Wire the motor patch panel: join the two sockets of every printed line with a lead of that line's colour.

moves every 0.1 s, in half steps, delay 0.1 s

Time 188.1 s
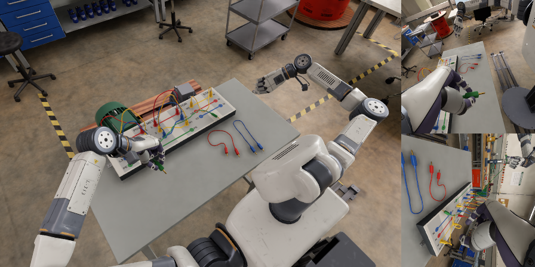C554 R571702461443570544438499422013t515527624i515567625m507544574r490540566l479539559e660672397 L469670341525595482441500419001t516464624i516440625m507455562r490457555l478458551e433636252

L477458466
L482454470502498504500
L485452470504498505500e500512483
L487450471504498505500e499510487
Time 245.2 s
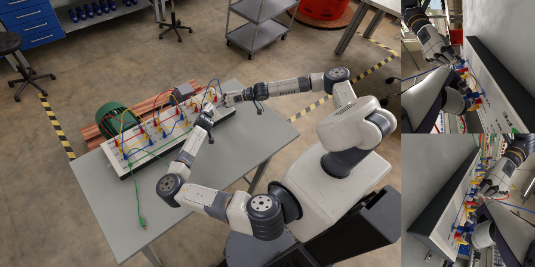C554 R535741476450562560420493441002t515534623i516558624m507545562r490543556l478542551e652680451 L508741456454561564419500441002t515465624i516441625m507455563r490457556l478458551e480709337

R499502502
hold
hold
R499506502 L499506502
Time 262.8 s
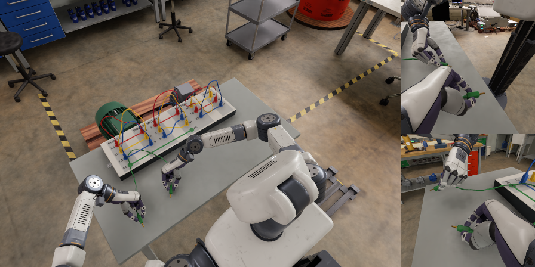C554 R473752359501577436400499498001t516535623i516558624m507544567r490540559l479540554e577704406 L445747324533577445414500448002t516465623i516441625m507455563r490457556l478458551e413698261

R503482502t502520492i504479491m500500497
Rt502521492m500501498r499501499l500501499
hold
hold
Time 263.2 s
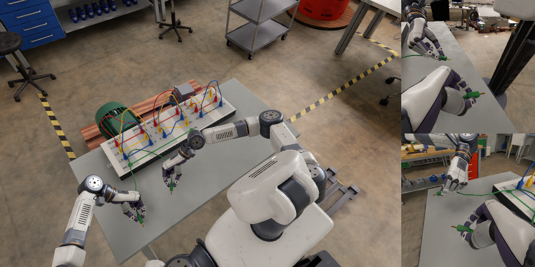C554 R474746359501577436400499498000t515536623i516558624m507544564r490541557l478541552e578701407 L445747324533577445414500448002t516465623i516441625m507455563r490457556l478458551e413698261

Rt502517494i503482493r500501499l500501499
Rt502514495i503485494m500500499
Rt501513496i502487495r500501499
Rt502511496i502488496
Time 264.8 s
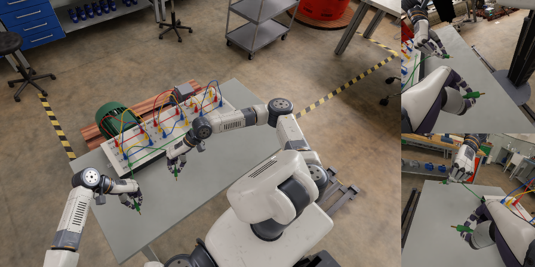C554 R480733371497594465401491485002t516535623i517559625m507545562r490543556l478542551e584686411 L443732333519593469415499447002t515465624i516441625m507455563r490457556l478458551e411691257

R521458540535488513500 L494456530529498518500
R523470543535490513500 L494470533527498517500
R526482550533490512500e540478499 L492482539529496518500
R528494557535488510500e546480498 L491494543529496518500
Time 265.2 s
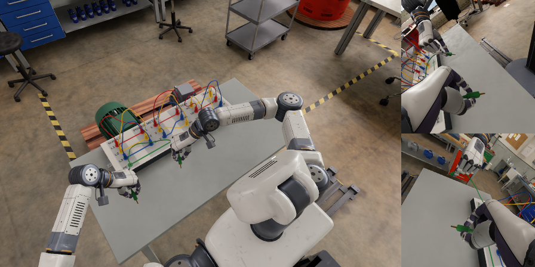C554 R483725379491599487404488476002t516535623i517559625m507545562r490543556l478542551e591680412 L441724339507599487416499446002t515465624i516441625m507455563r490457556l478458551e411688255

R529500560536488511500 L493500544529498518500e500498500
R529504560533488512500 L493502544529498518500e500496500
R529504560533490512500 L490502545528498520500
R531504559535490513500 L490506545528498520500t502491497i501509497
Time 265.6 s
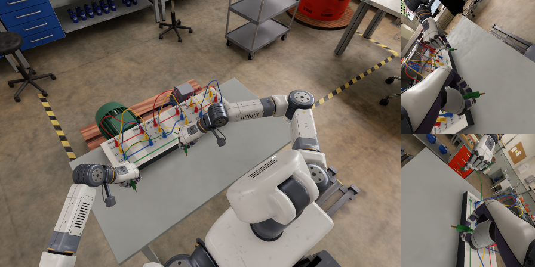C554 R490723394481597514408488463002t516535623i517559625m507545562r490543556l478542551e601676411 L439723351492599511418500443002t515465624i516441625m507455563r490457556l478458551e411687255

R530504558535490513500 L491504543529498518500
R529504560533490512500 L491504543529498518500
R529504560535488510500 L490504545529498518500
R530504561536488511500 L490504545529498518500
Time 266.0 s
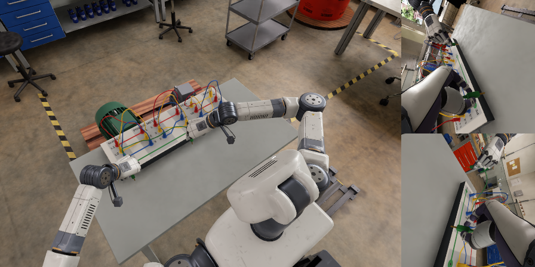C554 R496724408470588537412490453002t516535623i517559625m507545562r490543556l478542551e612677408 L436724361478592531418500442002t516465624i516441625m507455563r490457556l478458551e411689255

R527508561535490513500 L490506545529498518500
R517516562531490512500 L486514547527498517500
R504526560526492509500 L481524550523498516500t501490497i501510496
R487538557520494507500 L472538549516498512500
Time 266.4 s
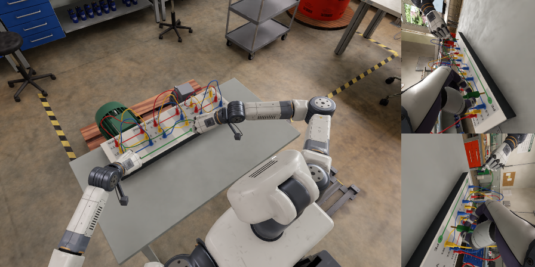C554 R501724420461575553417495445002t515535623i517559625m507545562r490543556l478542551e620679405 L434724370467582547419501441002t516465624i516441625m507455563r490457556l478458551e412693257

R474546550515496506500 L469548547513500507500t501487495i502513495
R475546539509498504500t502508498 L473548537509500504500t501491497i502509497
R483538524506498502500 L483536524t501490497i502510497
R492522511 L492520511t501491497i502509497
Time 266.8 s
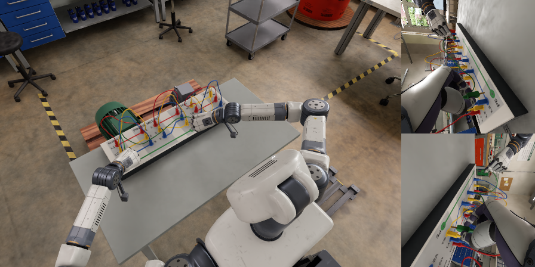C554 R497734433455565561419500441002t516535623i517559625m507545562r490543556l478542551e616683406 L427734382461573556419502441002t516465624i516442625m507455563r490457556l478458551e413699262

R498508503 L498508503i501509497
Rt502510497 L500502500
L500502500
hold
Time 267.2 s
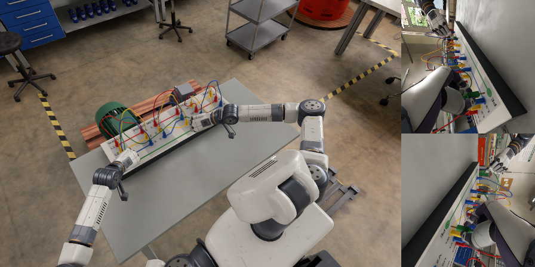C554 R496737434454564562420500441002t516535624i517559625m507545562r490543556l478542551e614684407 L426736384461572557419503441002t516465624i516441625m507455563r490457556l478458551e414700263

hold
R501504498 L500502500499500502500
R501506498 L501506498496500502500
R498508499 L500508500496500502500
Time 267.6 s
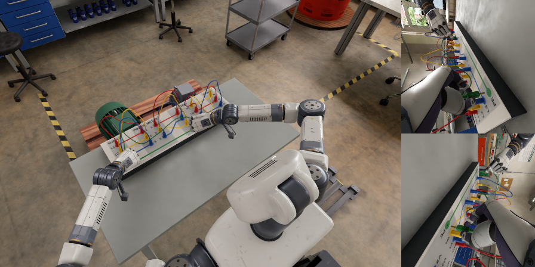C554 R496737434454564562420500441002t516535624i517559625m507545562r490543556l478542551e614684407 L426737384460572557419502441002t516465624i516441625m507455563r490457556l478458551e414700263

R498508499 L500508500496500502500
R500510500 L500510500
R500510500 L500512500
R500512500 L500512500
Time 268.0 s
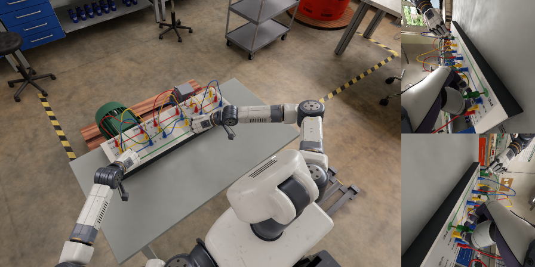C554 R495739434454564562420500441002t516535624i517559625m507545562r490543556l478542551e614685407 L426739384459573555419499441002t516465624i516441625m507455563r490457556l478458551e414701264

R500510500 L500508500
L500504500
hold
hold
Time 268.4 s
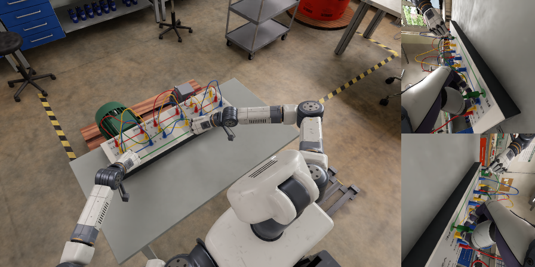C554 R495741434454564562420500441002t516535624i517559625m507545562r490543556l478542551e613686407 L426740384459573555419499441002t516465624i516441625m507455563r490457556l478458551e414701264

L500502500
hold
L498502499
R500506503 L497506500
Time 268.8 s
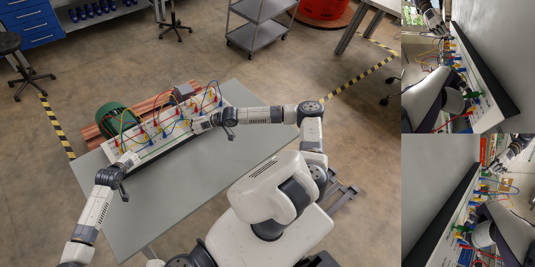C554 R495741434454564562420500441002t516535624i517559625m507545562r490543556l478542551e613686407 L426740383459573555419499441002t516465624i516441625m507455563r490457556l478458551e414701264

R501512506 L497512500
R501518506 L497518500t501490497i502511496
R502520504 L496520499t501488496i502513495e499498502
Re496496502 Lt502485495i503516494
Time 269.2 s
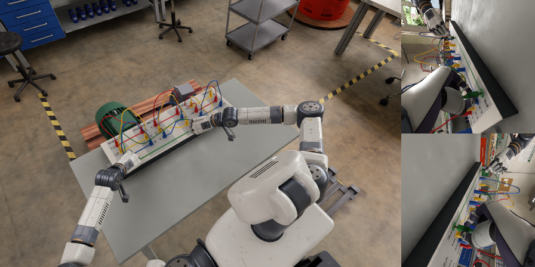C554 R496742434454564562420500441002t516535624i517559625m507545562r490543556l478542551e613686407 L426742383459573555419500441002t516465623i516441625m507455563r490457556l478458551e414702264

R500508503 L497508500t502483494i503518493
L497506500t503480493i504520492
R499504502t502507498i500493498 L497504500t502484495i503516494
Rt501502499i500498499 Lt501495498i500506498
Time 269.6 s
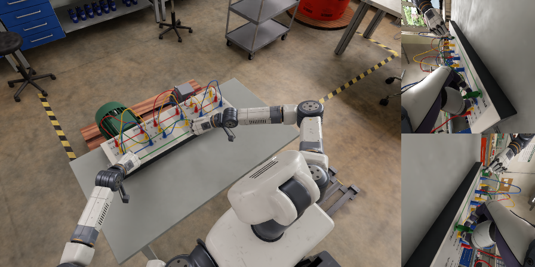C554 R496742434454563562420500440002t516535624i516559625m507545562r490543556l478542551e613686407 L426742383459573555419500441001t515464623i517441625m507455563r490457556l478458551e414701264

Rt500499500i500501500 L497506500t499502500i497499500
Rt500497500i500503500 Lt500504500i499497500
Li500497500
Ri500502500
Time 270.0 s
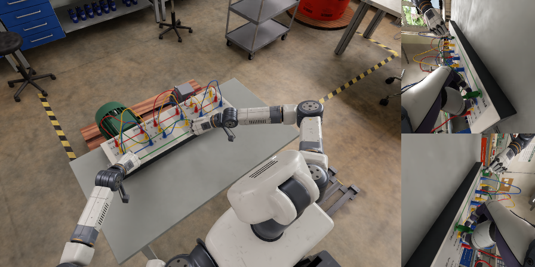C554 R496743434454564562420500441005t515533624i516561625m507545562r490543556l478542551e613686407 L425743383459573555419500441004t515466624i516439625m507455563r490457556l478458551e414701264

Rt500498500m500500502r500499502l500499501
R500498500t500497500i500502500m500499506r500499504l500499503 Lt500501500m500500501
R500496500t500497501l500499504 L502496501t500502500i500499500m500501505r500500503l500501501
R500484500i499502501r500499506l501498506 L503484502t499503500i499498500m500503505r500502506l501502505
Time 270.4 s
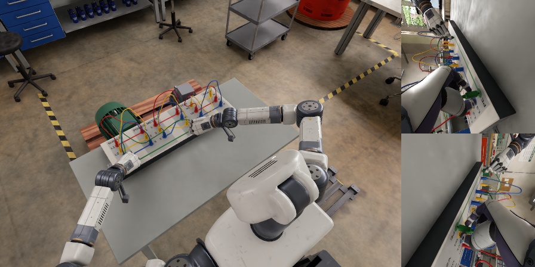C554 R496743435454564562420500441008t515531624i516563625m507544565r490542558l478541552e613686407 L425743383459573555419499441007t516468624i516437625m507455563r490457556l478458551e414701264

R500472500m499500502r500500504 L505472503m499500505r500504505l500501504
R500474500m499500502r500500503l501500502 L505474503t500502501m499500503r500502505l500501503
R500488500r500500502l500500502 L503484502m500500503r500499503l500500502
Rm500500502r500500502 Lm500500502r500499503
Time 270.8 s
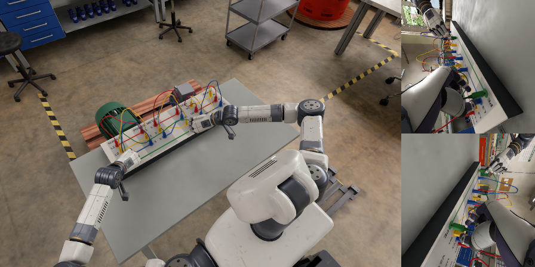C554 R496739435454564562420500441011t515529624i515566626m506543569r490541563l478540557e614684407 L426739384459573555419499441010t515471624i515435625m506457568r490460562l478460555e414700264

Rm500500502 Lm500500502r500500502l501500502
Rm500500502r500499501 Lm500500502
Rm500500502r500499501 Lm500500502r500501501l500500502
Rt500505500i501494500m500500503r500499501l501499501 Lt500494500i500504501m500499503l500501502
R500496500 L500498497r500500501
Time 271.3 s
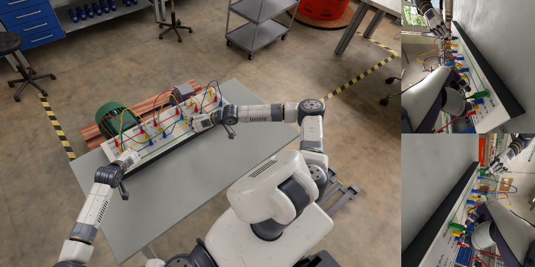C554 R496738435454564562420500441011t515529625i515566626m506543572r490541565l478540559e614684407 L426738384459573555419499441011t515472625i515435625m506458571r490460565l479460558e413700265

R502494501t500505500i501493500 Lt500494500i501505500
Rt500505500i501494500 Lt500495500i501507500
Rt499505500i500494500 Lt500495500i501507500
Rt500505500i500496500 Lt500494500i501506500
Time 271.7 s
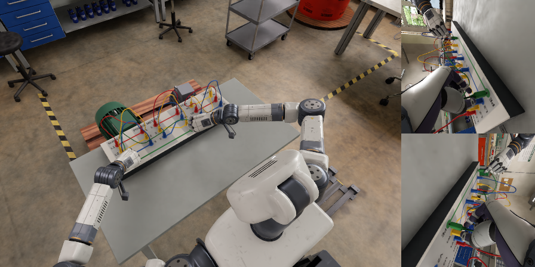C554 R496737435454564562420500441001t515534625i516558626m506543574r490540566l479539560e614683407 L426738384459573555419499441002t515465625i516440626m506456574r490460566l478461560e413699264

R500502500t500505500i500499499 Li501507499
Rt501503499i501494498 Lt500494497i501508497r500500499l501500499
Rt501509497i502487496m500500499r500500498l500501498 Lt501485495i502516495m500500497r500500497l501500497
R500502500t502515494i503481494m500500497r500500497l501500497 Lt502480492i504520492
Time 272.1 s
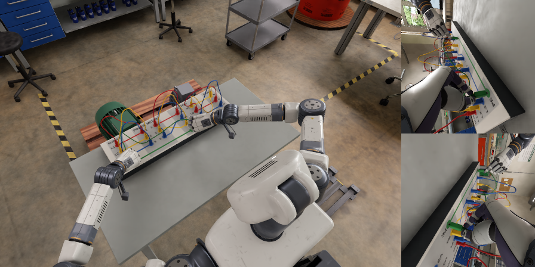C554 R496737435454564562420500441000t515538625i516557626m506543574r490540566l479539560e614683407 L426737384459573555419499441000t515463626i516444627m506456574r490460566l478461560e413699264

Rt502517494i504480493l501500497 L500502500t502480493m500500497r500500497l501500497
R500508500m500500497r500500497l501500497 L500506500m500500497r500500497l501499497
R499514502m500500497r500500497 L499512502m500500497
R500520503m500500497r500500497l500500498 L499518502m500500497r500500497l500500498
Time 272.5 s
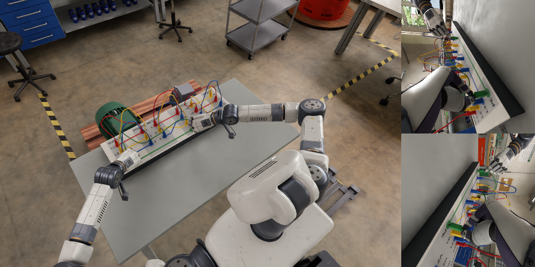C554 R496737435454564562420500440000t515538625i516554626m506543571r490540563l479539556e614684407 L426738384459573555419500441000t515462625i516446626m506456570r490460562l479461556e413699264

R501526506m500500497r500500497l500500498 L497526500m500500497r500500497l500500498
R501532506 L494532501
R503538507t504518494m500500497r500501497l500501498 L492536501m500500497r500499498l500499498
R503540510 L493540503
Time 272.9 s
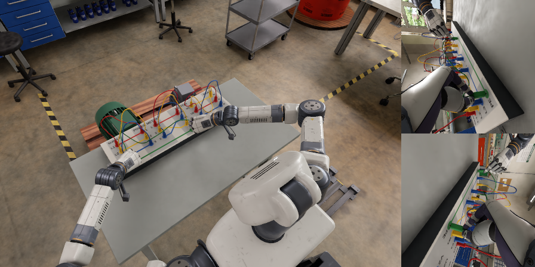C554 R496739434453563562420499440000t512538624i516554626m506543567r490540559l479539554e613685407 L426739384459572556419500441000t513462625i516446626m506456566r490460559l479460553e414700264

R505542511m500500497l500501498 L494542501
R503546512 L493544500m500499498r499499499l500499499
R503548512m500501498r500501499l500501499 L492546501
L492548501
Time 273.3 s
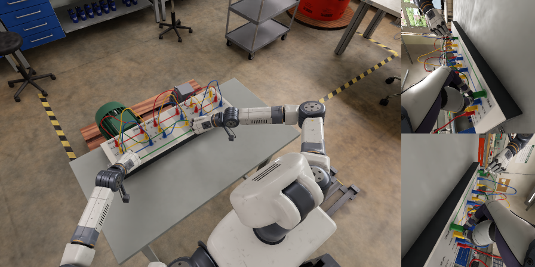C554 R496740434452561563420499440000t511539624i516555626m506543564r490541557l478540552e613685407 L426740383459571557419501441000t512462624i516445626m506456564r491459558l479460552e414701264

Lr500499499
Ri504480492m500501500r499501499l500501500
hold
R503544512 L493544503
R500534510 L493534503
R500520507 L496520502
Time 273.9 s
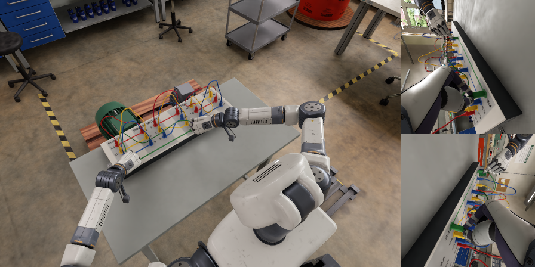C554 R496740434452561563420498440000t511539624i516555626m506545563r490542556l478542551e613686407 L426740383459570558419501441000t512462624i516445626m506455563r490458556l478459551e414701264

R500506503 L499506502
R500496500r500501500 L500496500t504482494r500499500l500499500
R500496500t504510496i502488495m500499502r500500502l501499501 L500494500t503488496i502512496m500500502r500500501l500500501
Rt503498499i500502499m500500506r500498506l501499503 Lt502501499i500499499m500500505r500501504l501502505
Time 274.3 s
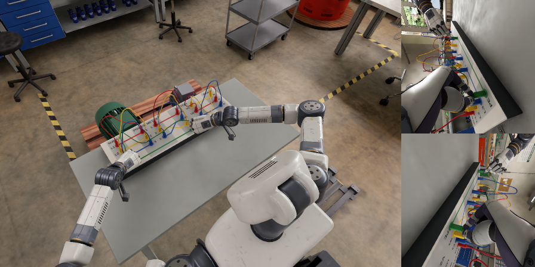C554 R496739434454563562420499440000t512539625i516554626m506545563r490542556l478542551e614685407 L426739384459573556419500441000t513462625i516446626m506455563r490458556l478459551e414701264

Rt502490499i498514500m500498507r500498505l501498504 Lt501510499i499487500m500502508r500501506
Rt502489500i499513499m500499508r500499507l501498507 Lt501511500i499486500m500501509r500501505l501502506
Lt500510500i499489499r500500502l500501504
Ri500503500m500500502r500500504 Lt500504500i500497499m500500502r500500502l500500503
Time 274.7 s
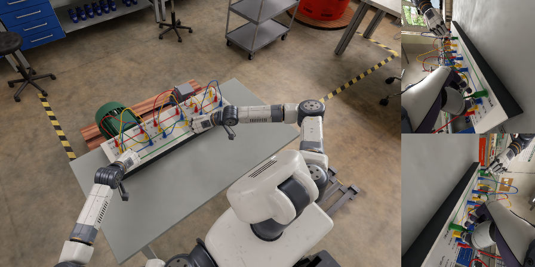C554 R496739434454564562420500441008t515531624i515564626m506543571r490540562l479540556e614685407 L426739384459573555419499441008t515469624i515436626m507457571r490459562l479461556e414700264

Rt500499500m500500502l500500501 Lm500500501r500500502
R501500498m500500501 L501502498i500501500
R506498492i500499500 L506498492r500500502
R513492482 L514492480r500501501
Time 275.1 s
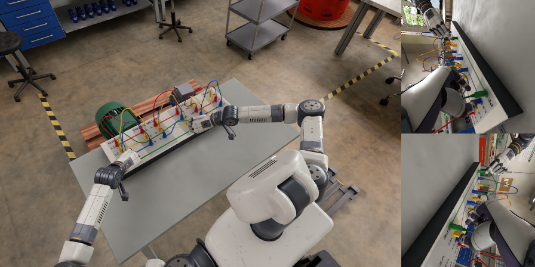C554 R496739434454564562420500441013t515527624i515567626m506543574r490540566l479539559e614685407 L426739383459573555419499441014t515473624i515433625m507457574r490459564l479461559e414700264

R529482467 L524482463r500501501
R544470453 L531472446r500501501
R556458446 L537458431
R564446448 L534448421
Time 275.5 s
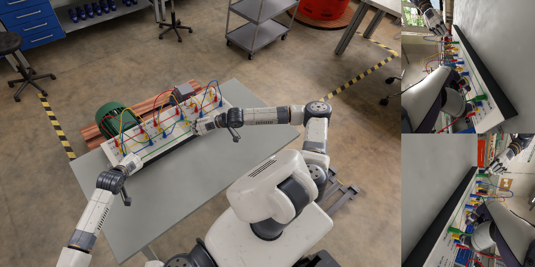C554 R500736429454564562420500441013t515527624i515567626m506543574r490540566l479539559e621684404 L430736378459573555419499441013t515473624i515433625m507457574r490460566l479461559e413698257

R566440459 L521442422
R561440473 L510440431498500499500
R548452485 L503450448
R532468493 L500466466
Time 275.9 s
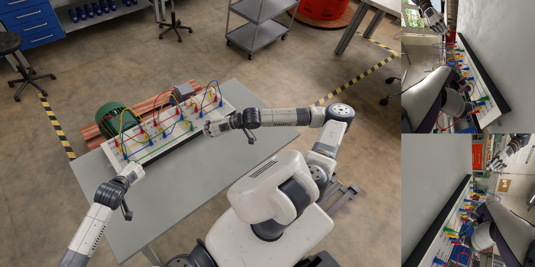C554 R514724419454564562420500441013t515527624i515566626m506543574r490540566l479539559e636678396 L436724361459573555419499441013t515473624i515433625m507457574r490460566l479461559e413689242

R514486498 L499484484
hold
R499500502
hold
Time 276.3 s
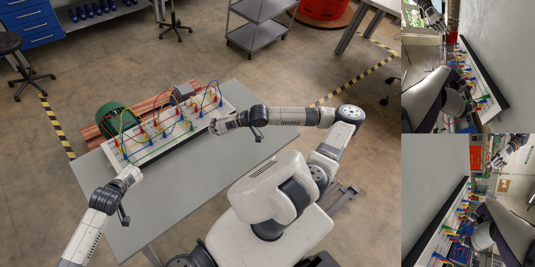C554 R520718417454564562420500441013t515527624i515566626m506543574r490540566l479539559e640676392 L436718355459573554419499441013t515473624i515433625m507457574r490460566l479461559e414686238

L500500500
hold
hold
hold
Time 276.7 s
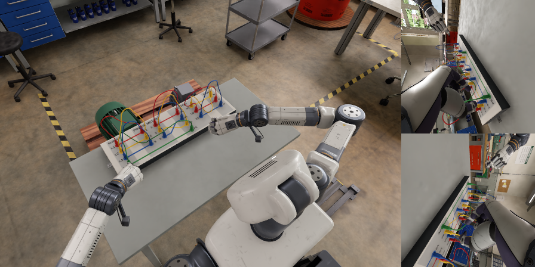C554 R520718417454564562420500441013t515527624i515566626m506543574r490540566l479539559e640676392 L436718355459573554419499441013t515473624i515433625m507457574r490460566l479461559e414686238

hold
hold
hold
hold
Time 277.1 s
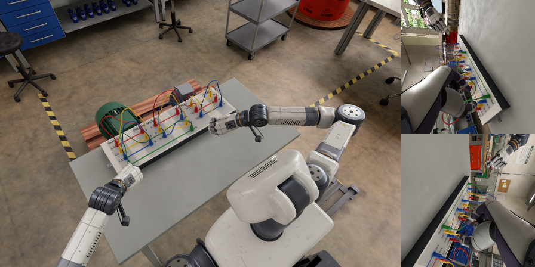C554 R520718417454564562420500441013t515527624i515566626m506543574r490540566l479539559e640676392 L436718355459573554419499441013t515473624i515433625m507457574r490460566l479461559e414686238

hold
hold
hold
hold
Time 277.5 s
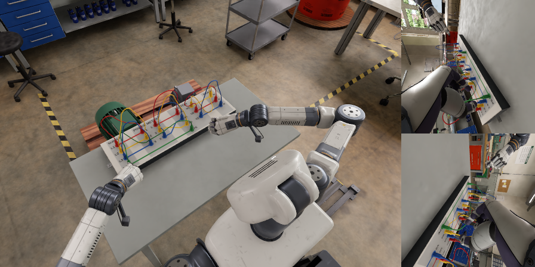C554 R520718417454564562420500441013t515527624i515566626m506543574r490540566l479539559e640676392 L436718355459573554419499441013t515473624i515433625m507457574r490460566l479461559e414686238

done
